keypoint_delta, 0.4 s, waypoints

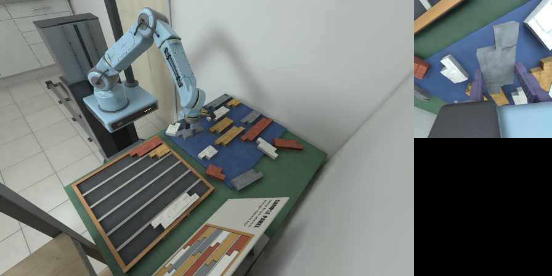R -23 616 579, 1 100 0, -56 0 83, 49. Camera 700, 5 74 67, 100 -7 0

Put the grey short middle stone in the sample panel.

R457496340499500513499500489
